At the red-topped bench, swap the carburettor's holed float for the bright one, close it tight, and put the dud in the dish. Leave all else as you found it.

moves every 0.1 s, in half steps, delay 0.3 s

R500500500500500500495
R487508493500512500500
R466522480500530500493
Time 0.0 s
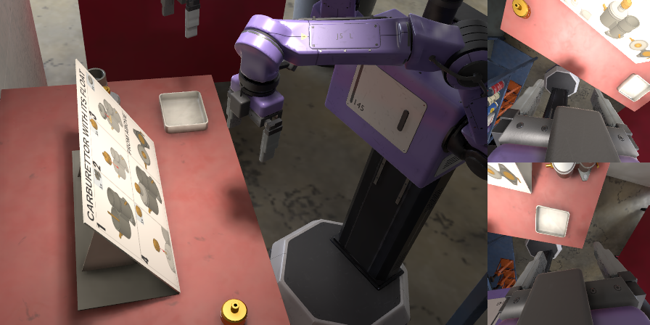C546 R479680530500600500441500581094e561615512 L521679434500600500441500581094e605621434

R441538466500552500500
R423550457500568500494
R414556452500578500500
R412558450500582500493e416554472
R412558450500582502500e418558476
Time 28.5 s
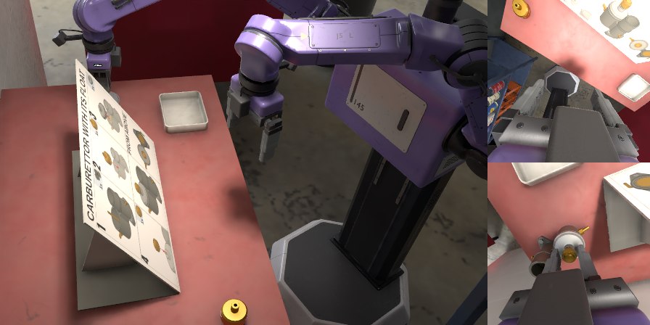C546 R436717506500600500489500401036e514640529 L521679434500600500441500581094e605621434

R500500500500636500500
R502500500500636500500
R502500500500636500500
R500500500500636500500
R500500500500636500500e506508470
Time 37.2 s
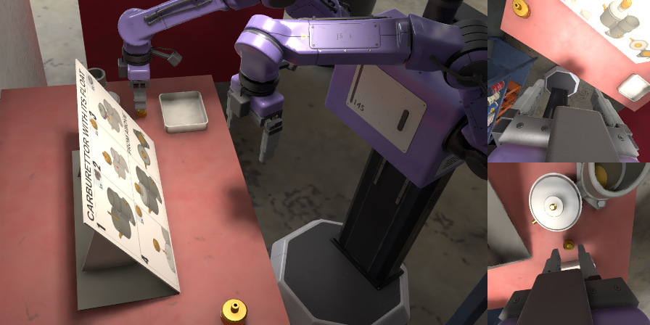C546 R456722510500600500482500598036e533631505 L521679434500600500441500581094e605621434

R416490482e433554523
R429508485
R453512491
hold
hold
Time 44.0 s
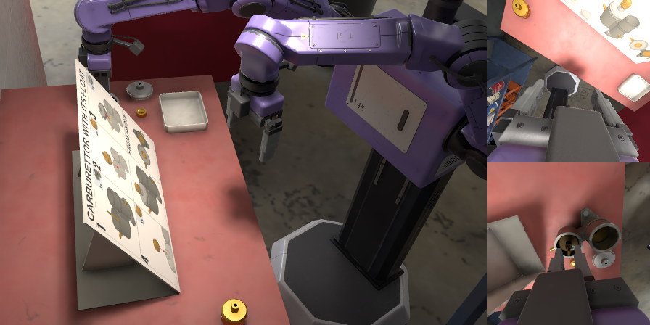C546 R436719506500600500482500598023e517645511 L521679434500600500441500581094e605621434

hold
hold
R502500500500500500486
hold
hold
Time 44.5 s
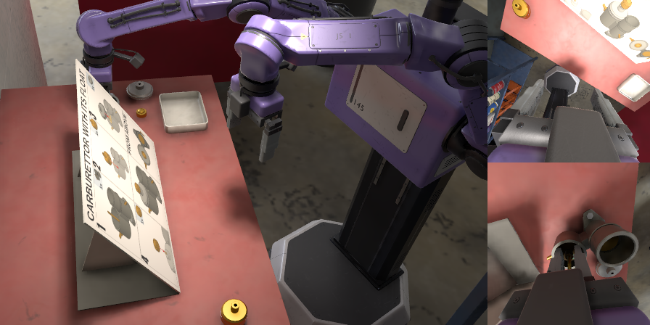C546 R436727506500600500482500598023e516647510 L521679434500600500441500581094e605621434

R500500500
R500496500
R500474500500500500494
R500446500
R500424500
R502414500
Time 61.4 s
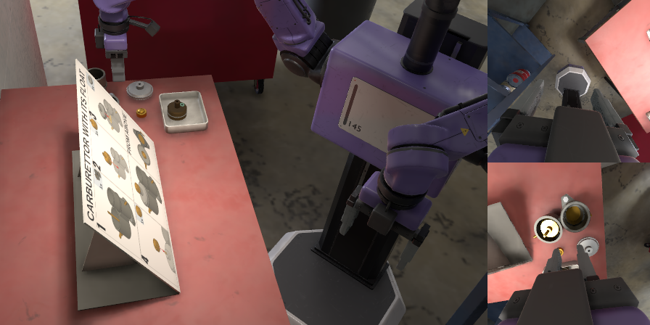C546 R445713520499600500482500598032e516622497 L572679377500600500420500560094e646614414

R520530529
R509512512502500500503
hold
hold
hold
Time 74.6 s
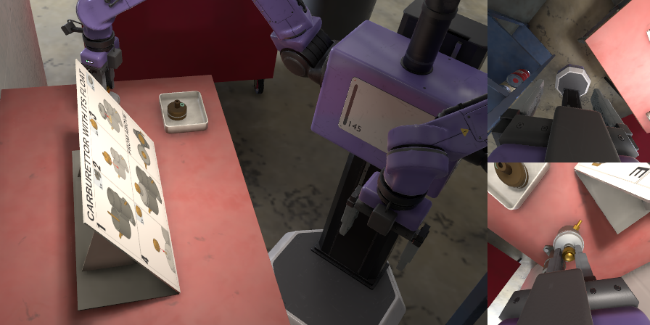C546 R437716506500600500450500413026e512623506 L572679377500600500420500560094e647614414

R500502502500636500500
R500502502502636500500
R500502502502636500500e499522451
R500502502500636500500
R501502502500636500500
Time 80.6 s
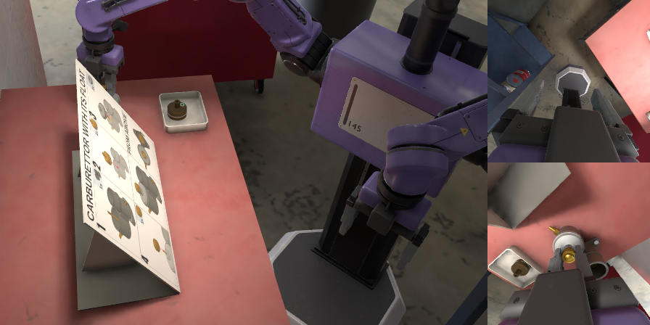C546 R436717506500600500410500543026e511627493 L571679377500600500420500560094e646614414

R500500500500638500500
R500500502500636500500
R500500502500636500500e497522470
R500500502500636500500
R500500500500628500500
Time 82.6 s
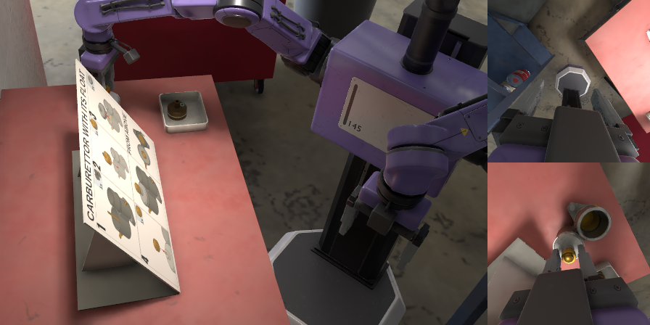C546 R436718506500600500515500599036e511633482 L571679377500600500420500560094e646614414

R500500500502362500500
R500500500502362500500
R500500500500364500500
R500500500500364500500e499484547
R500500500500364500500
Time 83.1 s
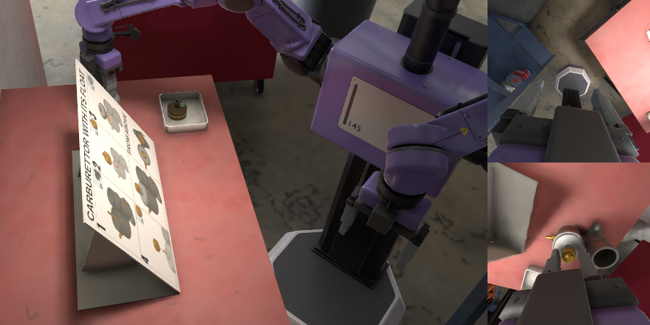C546 R436718506500600500419500559036e511628489 L571679377500600500420500560094e646614414

R500498500500364500500
R500498500500364500500e498488553
R500500500500364500500
R502500500500364500500
R500500500500364500500
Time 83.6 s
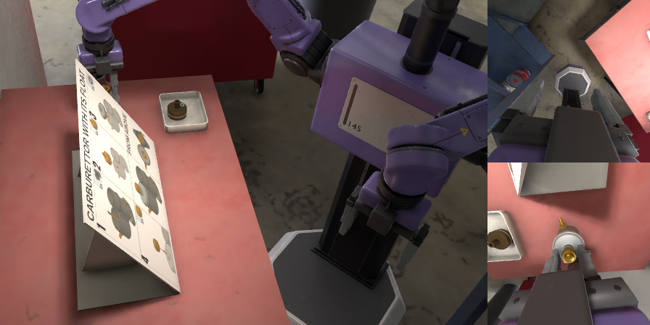C546 R436717506500600500415500447036e511624503 L571679377500600500420500560094e646614414

R500500500500364500500e497500565
R500500500500364500500
R500500500500372500500
R500498500500412500500
R500498500500458500500
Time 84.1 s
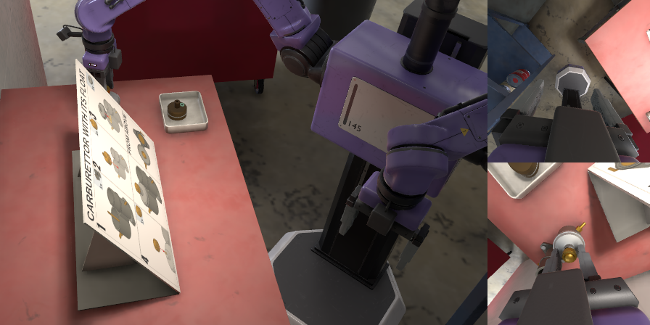C546 R436718506500600500508500400036e510624518 L571679377500600500420500560094e646614414

hold
hold
R500500498
R500500500500502500478
R500500500500506500500
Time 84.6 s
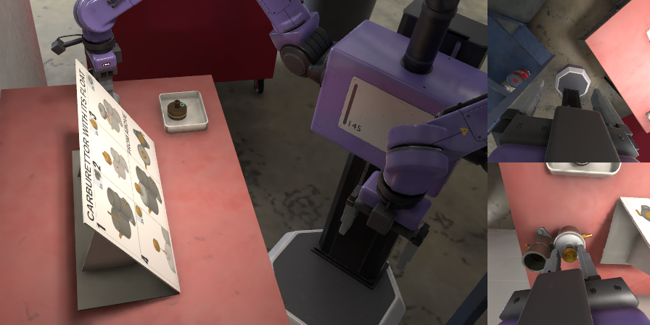C546 R436717506500600500546500411036e509625524 L571679377500600500420500560094e646614414

R500500500500520500500
R500500500500560500500
R500500500500600502500
R500500500500628502500
R500500500500634500500
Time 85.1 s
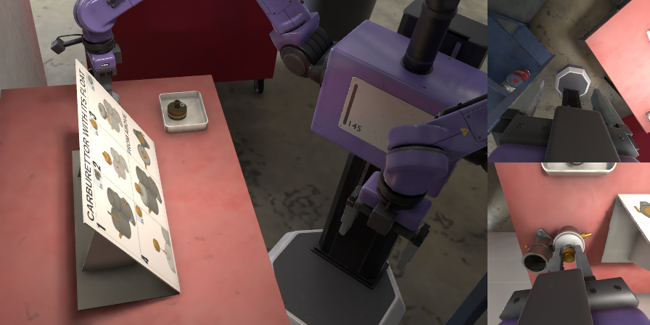C546 R436717506500600500538500408026e509625523 L571679377500600500420500560094e646614414

R501500502500636500500e506500430
R501500502500636500500
R500500502502636500500
R500500500502636500500
R500500500502636500500e502514437
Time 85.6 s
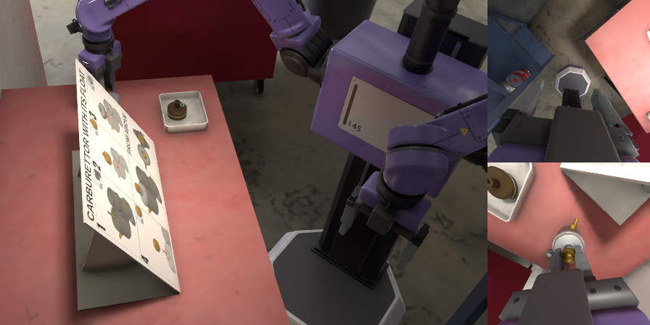C546 R436717506500600499443500418026e510623511 L571679377500600500420500560094e646614414

R500500500500636500500
R500500500500636500500
R500500502500636500500e500518449
R500500502500636500500
R500500502500636500500
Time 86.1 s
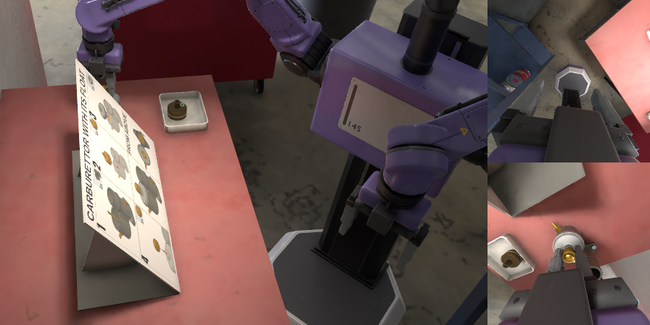C546 R436718506500600500401500512026e511625497 L571679377500600500420500560094e646614414

R500500502500638500500e499522461
R500500500500638500500
R500500500500636500500
R500500500500636500500e499522469
R500500502500636500500
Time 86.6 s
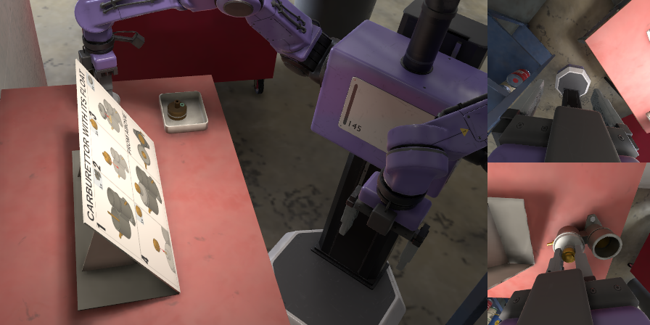C546 R436718506500600500464500593026e511629487 L571679377500600500420500560094e646614414

R500500502500628500500
R500500500500588500500
R500500500500544500500
hold
hold
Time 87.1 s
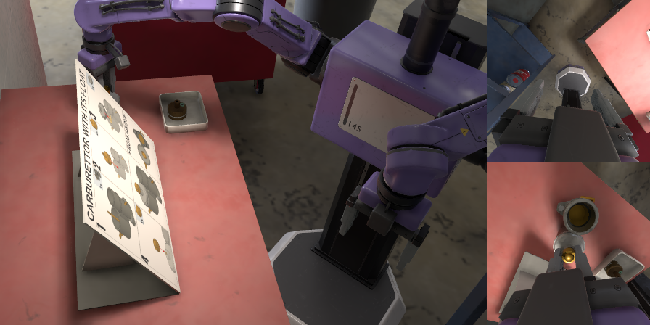C546 R436718506500600500567500574026e511634480 L571679377500600500420500560094e646614414

hold
R500500500500492500511
R500500500500478500500e500502498
R502500500500440500500
R502500500500400500500
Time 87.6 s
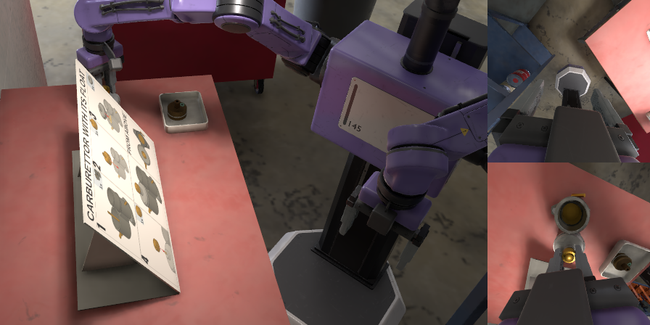C546 R436718506500600500570500571037e511634480 L571679377500600500420500560094e646614414

R502500500500374500500e501482523
R500500502500364500500
R500500500502364500500
R498498500502364500500e501482529
R500500500500364500500
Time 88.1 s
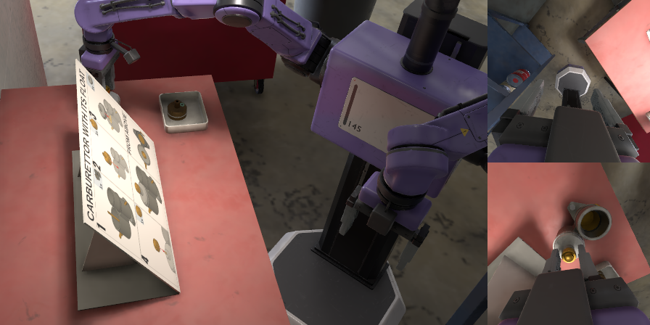C546 R436718506500600500515500599037e511633482 L571679377500600500420500560094e646614414

R500498500500362500500e500482535
R502500500500362500500
R500500500500364500500
R502500500500364500500e500484545
R500498500500364500500
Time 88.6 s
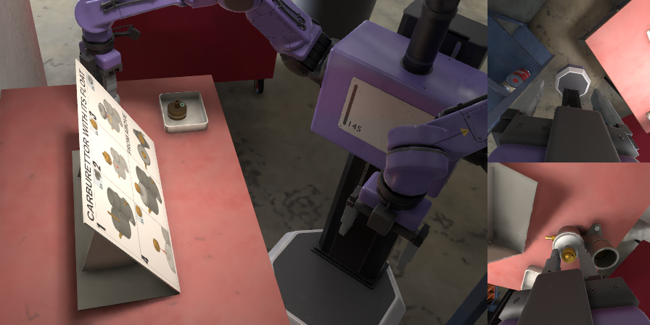C546 R436718506500600500419500559037e511628490 L571679377500600500420500560094e646614414

R500498500502364500500
R500500500500364500500
R500500500500364500500e497490557
R500500500500364500500
R500500500500364500500
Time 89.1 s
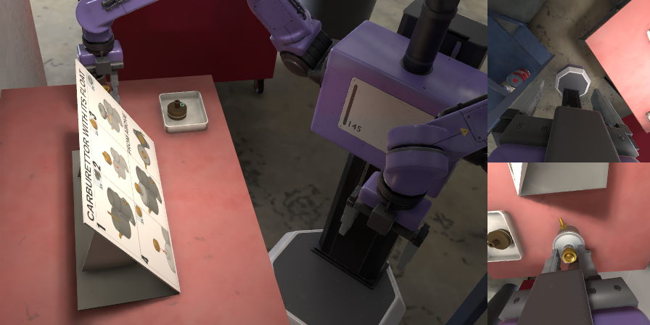C546 R436718506500600500410500456037e511625500 L571679377500600500420500560094e646614414

R500500500500364500500e495502565
R500500500500364500500
R500498500500372500500
R500500500500412500500
R500500500500458500500
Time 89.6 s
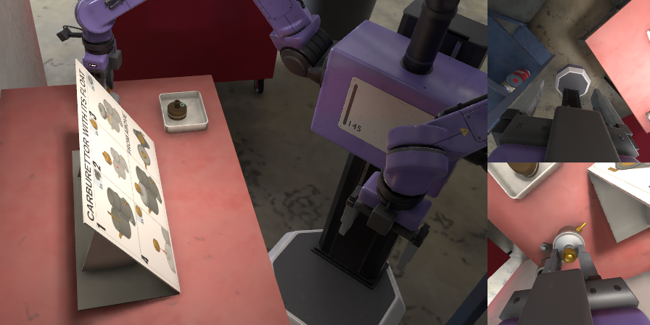C546 R436718506500600500497500400037e510623515 L571679377500600500420500560094e646614414

hold
hold
hold
R500498500500508500478
R502500500500520500500
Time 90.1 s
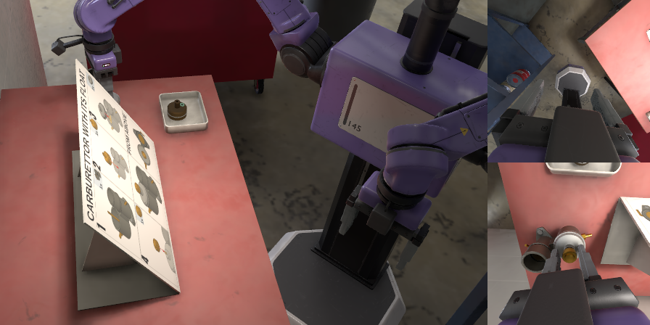C546 R436718506500600501546501411037e509625524 L571679377500600500420500560094e646614414

R500500500500560500500
R502500500500600500500
R502500500500628500500
R502500500500634500500
R500500500500636500500e506498430
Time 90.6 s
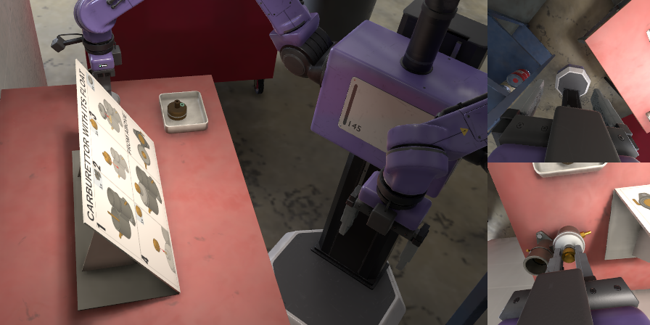C546 R436718506500600500514500401026e509624519 L571679377500600500420500560094e646614414

R500500500500636500500
R500500500502636500500
R500500500502636500500
R500500502502636500500e504512437
R500500502502636500500
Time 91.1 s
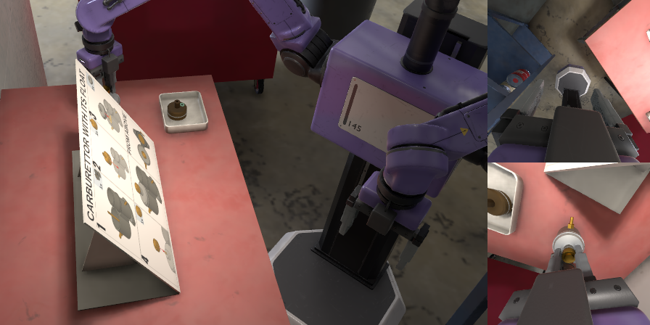C546 R436718506500600499420500440026e510624505 L571679377500600500420500560094e646614414

R500500502502636500500
R500500500502636500500e502520449
R500500500500636500500
R500500500500636500500
R500500500500636500500e499522459
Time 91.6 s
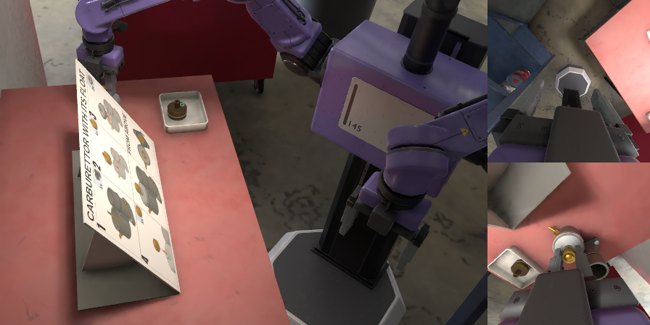C546 R436718506500600500406500533026e511626495 L571679377500600500420500560094e646614414

R500500500500638500500
R500500502500638500500
R500500500500636500500e499522469
R500500502500636500500
R500498500500628500500
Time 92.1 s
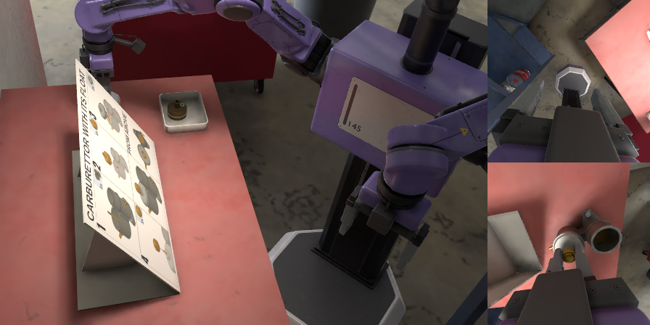C546 R436718506500600500485500599026e511631485 L571679377500600500420500560094e646614414

R500498500500588500500
R500498500500542500500
hold
R500498500500502500500
hold
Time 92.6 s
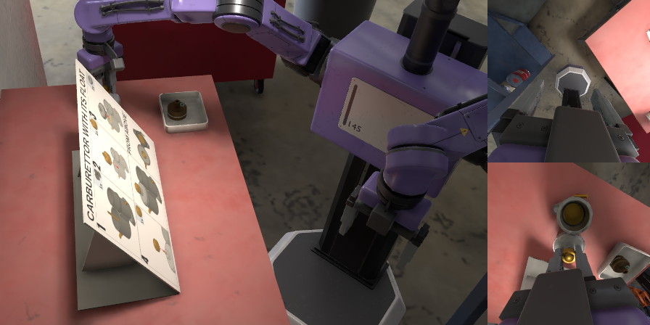C546 R436718506500600500569500572026e511634480 L571679377500600500420500560094e646614414

hold
R500498500500494500510
R500498500500480500500e499502498
R500500500500440500500
R502502500500400500500
R502500500500372500500e501484523
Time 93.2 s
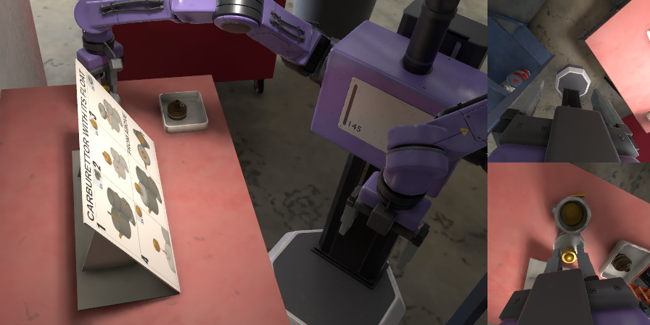C546 R436718506500600500569500572036e511635480 L571679377500600500420500560094e646614414

R501498502500364500500
R500500500502362500500
R500500500502364500500e499480531
R500500500500364500500
R500498500500364498500e500482535
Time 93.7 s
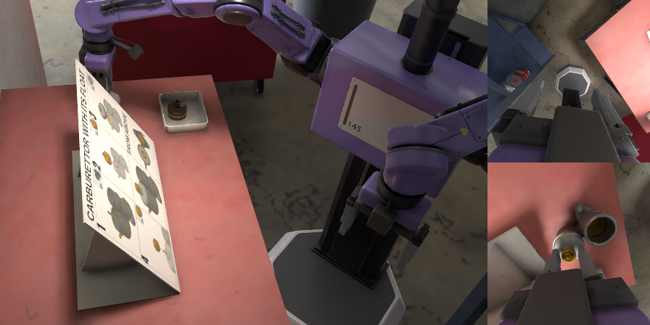C546 R436718506500600500493500600036e511632483 L571679377500600500420500560094e646614414

R500500500500364500500
R500500500500364500500
R502500500500364500500e500482545
R500498500500364500500
R500498500500362500500
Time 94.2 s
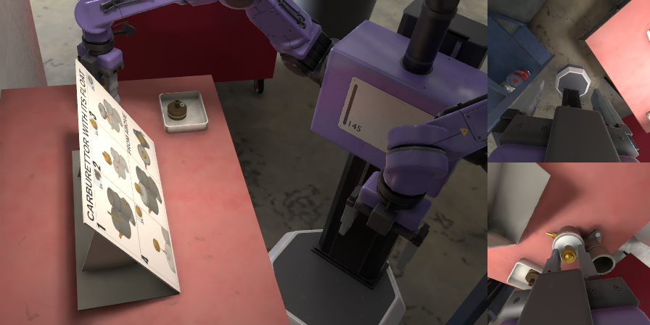C546 R436718506500600500405500530036e511627494 L571679377500600500420500560094e646614414

R500500500500364500500e497488555
R500500500500364500500
R502500500500364500500
R500500500500364500500e498498561
R500500500500364500500
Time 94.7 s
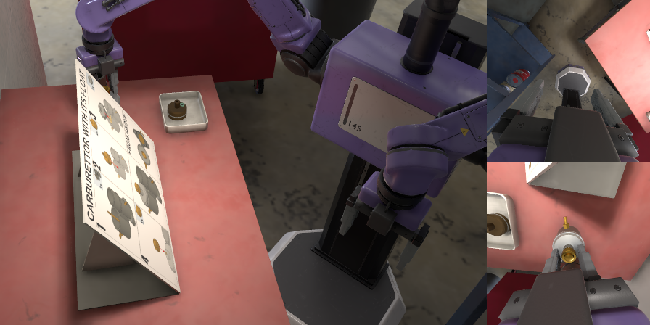C546 R436718506500600500422500438036e511624503 L571679377500600500420500560094e646614414

R500500500500364500500
R500498500500372500500
R500500500500412500500
R500500500500458500500
hold
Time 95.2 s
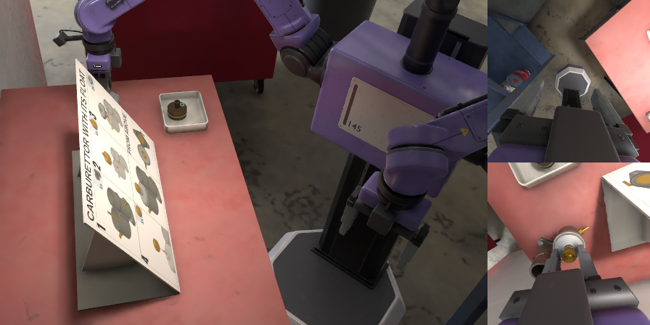C546 R436718506500600501519501402036e510624518 L571679377500600500420500560094e647614414

hold
hold
R500500500498508500478
R500500500498520500500
R500500500500560500500
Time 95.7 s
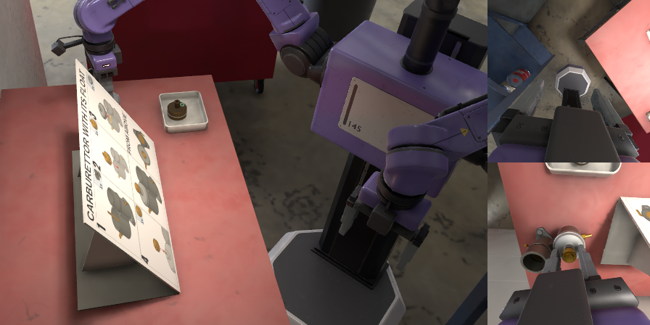C546 R436718506500600501546501411036e509625524 L571679377500600500420500560094e646614414

R502500500500600500500
R502500500500628500500
R502500500500636500500e507494428
R500500500502636500500
R500500500502636500500
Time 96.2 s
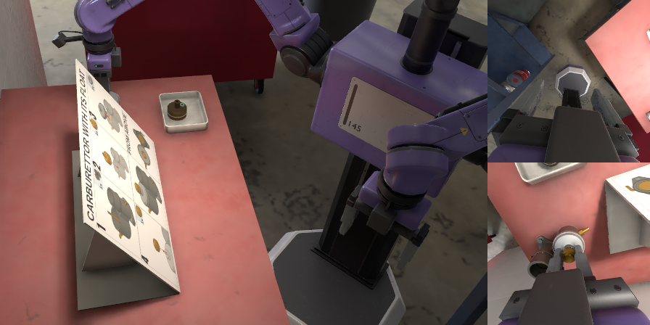C546 R436718506500600500504500400026e509624520 L571679377500600500420500560094e646614414

R500500500502636500500
R500500500502636500500e505510435
R500500500502636500500
R500500500500636500500
R500500500500636500500e500518447
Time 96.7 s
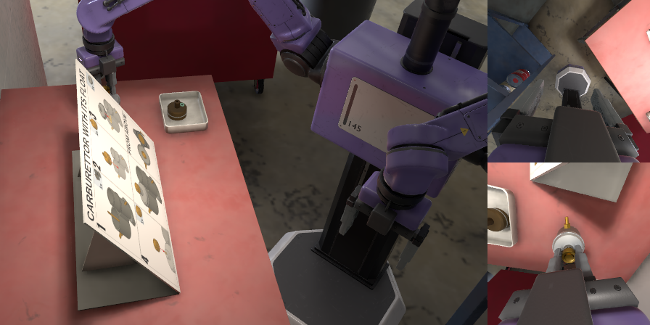C546 R436718506500600500414500450026e511624505 L571679377500600500420500560094e646614414

R500500500500636500500
R500500502500636500500
R500500500500636500500e498520456
R500500500500636500500
R500500500500636500500
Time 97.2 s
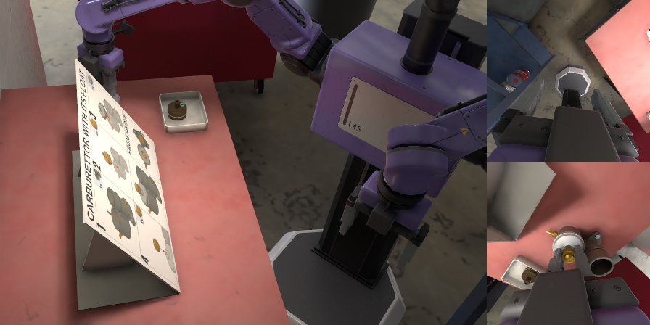C546 R436718506500600500421500561026e511628490 L571679377500600500420500560094e646614414

R500500500500638500500e498522467
R500500502500638500500
R500500502500638500500e499524471
R500500502500628500500
R500500500500588500500
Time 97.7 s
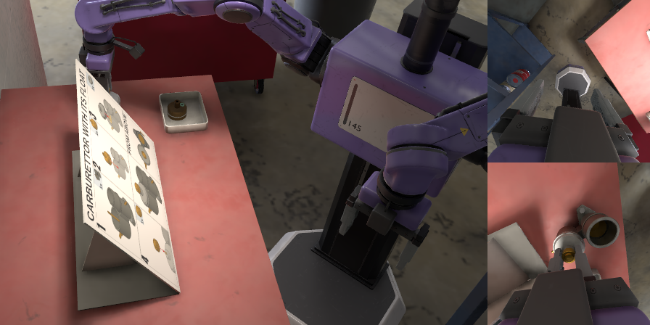C546 R436718506500600500507500600026e511631484 L571679377500600500420500560094e646614414

R500500500500542500500
hold
hold
hold
R500500502500494500511
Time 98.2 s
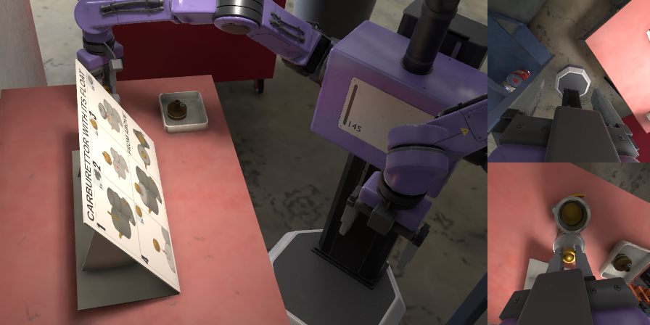C546 R436718506500600500571500571026e511635479 L571679377500600500420500560094e647614414

R500500502500480500500
R500500500500440500500e499494506
R500500500500400500500
R500498500500372500500
R502498500500364500500e502482527
R500498500500364500500
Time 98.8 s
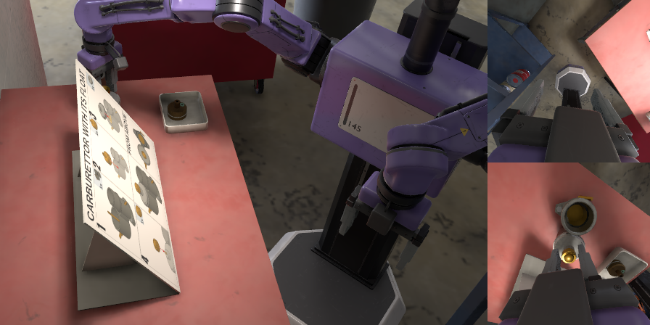C546 R436718506500600500553500585037e511634480 L571679377500600500420500560094e646614414

R500500500500364500500
R500500500500364500500e501482533
R500500500502362500500
R502500500502364500500
R500498498500364500500e501480541
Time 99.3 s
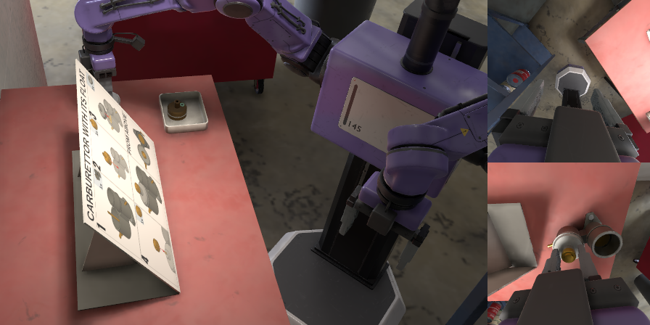C546 R436718506500600500452500587037e511630486 L571679377500600500420500560094e646614414

R502500500500364500500
R500500502500364500500
R500500500500364500500
R500498500500364500500e498490553
R500500500500364500500
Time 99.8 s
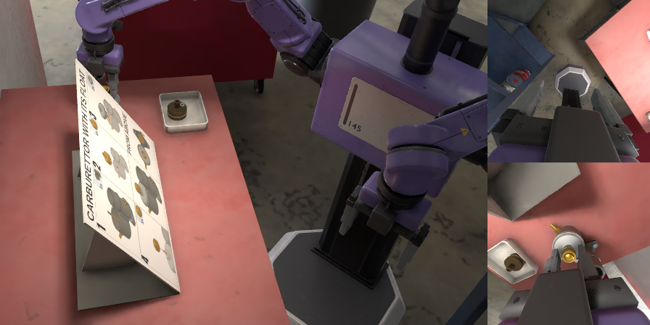C546 R436718506500600500400500498037e511626495 L571679377500600500420500560094e646614414

R500500500500364500500
R500500498500364500500
R500500500500364500500e496500563
R500500500500364500500
R500500500500372500500
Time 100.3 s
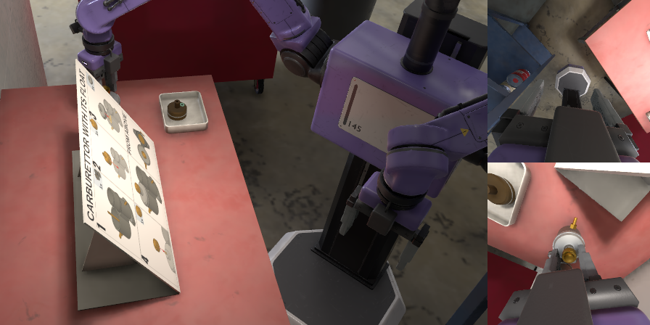C546 R436718506500600500455500411037e510624509 L571679377500600500420500560094e646614414

R500498500500412500500
R500498500500458500500
hold
hold
hold
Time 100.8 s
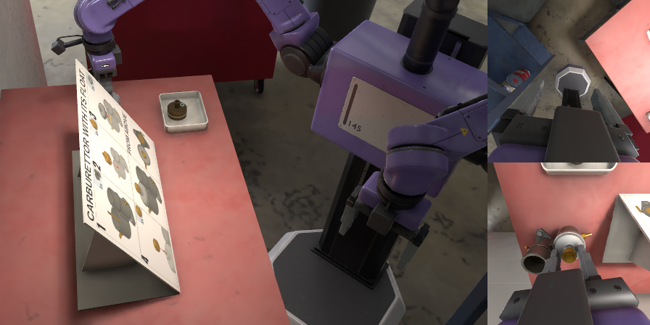C546 R436718506500600500544500410037e509625523 L571679377500600500420500560094e646614414

R502500500500506500478
R502500500500520500500
R502500500500558500500
R500500500500596500500
R500500500500620500500
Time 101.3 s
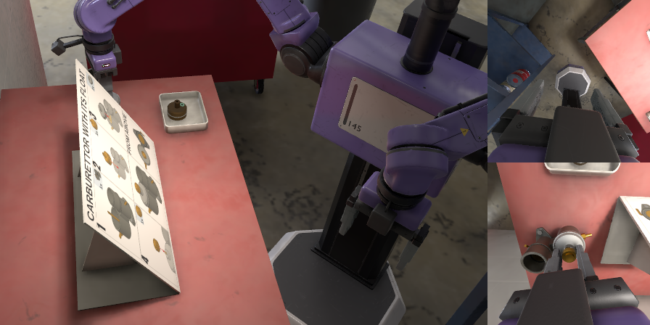C546 R436718506500600500544500410026e509625524 L571679377500600500420500560094e646614414

R500500500500628500500
R500502500500630500500
R500502500500630500500e505502433
R500504500502628500500
R500504502502628500500
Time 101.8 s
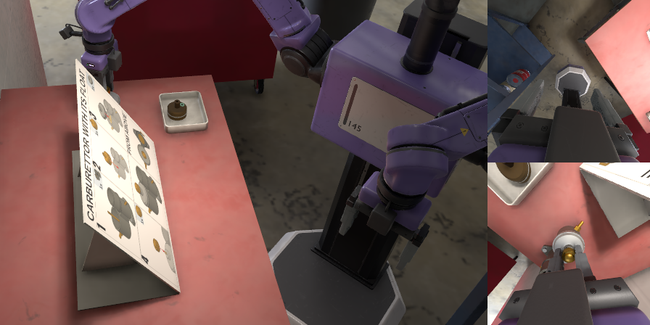C546 R436718506500600500466500406026e510623514 L571679377500600500420500560094e646614414

R500506502502630500500
R500506502500630500500e501516443
R500508500500630500500
R500510500500628500500
R500510500502628500500
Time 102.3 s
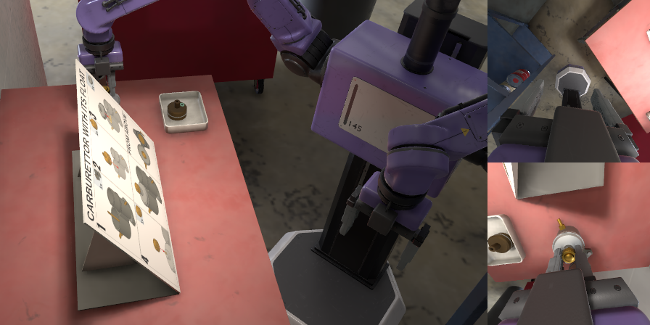C546 R436718506500600500402500481026e511625501 L572679377500600500420500560094e646614414

R500510502500628498500e498522456
R500510502500630498500e498524456
R500510500500628498500e497524460
R500510500500612500500e497520469
R500510500500594500500
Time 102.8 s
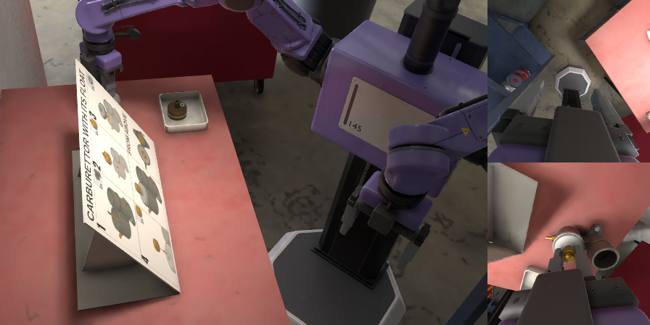C546 R436718506499600500433500574026e511628490 L572679377500600500420500560094e646614414

R500510502500582500500
R500510500500574498500
R500508500500552498500
hold
hold
